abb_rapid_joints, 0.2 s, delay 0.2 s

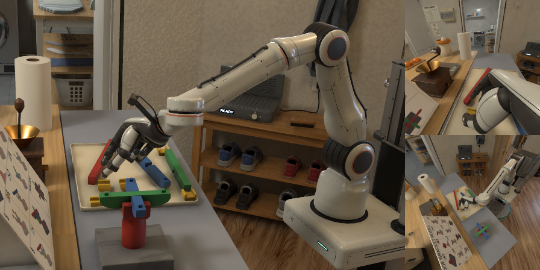R joints -3 18 98 -76 66 131, 731 -140 75, 59 -13 -80, -22 -98 -1, 27, tips 21 33 176, 22 100 178, 9 62 105, -14 57 94, -30 55 85. Torso joints 405. Base. Camera 1127 1222 709, -41 -84 -35, -91 41 7
MoveAbsJ [-2.8,18.0,98.2,-75.8,65.8,131.3], vmax, fine, tool0;
g_MoveTo 27.2;
Set_thumb [21.5,32.6,176.2];
Set_index [21.7,100.5,178.3];
Set_middle [9.2,61.8,105.4];
Set_ring [-14.0,57.4,93.8];
Set_little [-30.0,55.4,84.9];
Set_torso [404.7];
Set_base [0.0,0.0,0.0];

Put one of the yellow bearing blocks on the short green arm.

MoveAbsJ [-3.0,18.7,98.3,-76.4,66.2,132.5], vmax, fine, tool0;
g_MoveTo 27.1;
Set_thumb [21.6,33.3,176.2];
Set_index [21.6,100.1,178.2];
Set_middle [9.1,62.1,105.4];
Set_ring [-14.0,57.4,94.0];
Set_little [-30.2,55.6,84.4];
Set_base [-0.1,-0.2,0.0];
